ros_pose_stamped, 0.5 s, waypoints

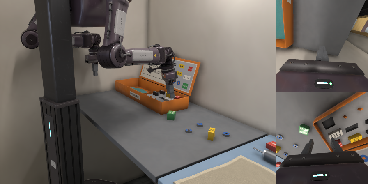R 372 -263 905, 13 -11 -98, 62 78 -1, 59. L 256 222 952, 0 0 -100, -100 9 0, 0. Base. Camera -625 -993 1278, 69 67 -29, 70 -72 1
right_pose: {position: {x: 0.3722, y: -0.2635, z: 0.9051}, orientation: {x: 0.328, y: 0.940, z: -0.032, w: 0.082}}
right_gripper: {position: 0.0594}
left_pose: {position: {x: 0.2556, y: 0.2219, z: 0.9517}, orientation: {x: -0.676, y: 0.737, z: 0.000, w: 0.000}}
left_gripper: {position: 0.0000}
base: {forward: 0.0000, left: 0.0000, turn_left: 0.000}

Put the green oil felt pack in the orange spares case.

right_pose: {position: {x: 0.3259, y: -0.3036, z: 0.8937}, orientation: {x: 0.517, y: 0.853, z: -0.036, w: 0.062}}
left_pose: {position: {x: 0.2552, y: 0.2215, z: 0.9519}, orientation: {x: -0.676, y: 0.737, z: 0.000, w: 0.001}}
left_gripper: {position: 0.0033}
base: {forward: 0.0000, left: 0.0002, turn_left: 0.000}
